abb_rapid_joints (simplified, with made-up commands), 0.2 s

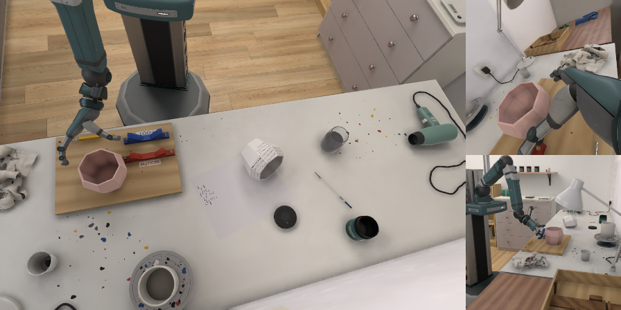R joints 7 48 120 -51 81, 659 -33 102, 73 51 -45, 50 -85 -16, 96, tips 15 -36 106, 21 130 107, 4 131 108. Torso joints 609. Base. Camera 959 308 891, -40 9 -91, -5 99 12
MoveAbsJ [6.6,48.3,120.1,-51.3,81.0], v10, fine, tool0;
g_MoveTo 96.0;
Set_thumb [14.9,-36.5,106.1];
Set_index [21.1,129.6,106.7];
Set_middle [3.8,130.5,108.4];
Set_torso [609.5];
Set_base [0.0,0.0,0.0];

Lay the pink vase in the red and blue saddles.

MoveAbsJ [4.7,51.8,114.7,-49.5,80.9], v200, fine, tool0;
Set_thumb [14.8,-36.7,105.9];
Set_index [21.0,129.7,106.6];
Set_middle [3.9,130.0,108.2];
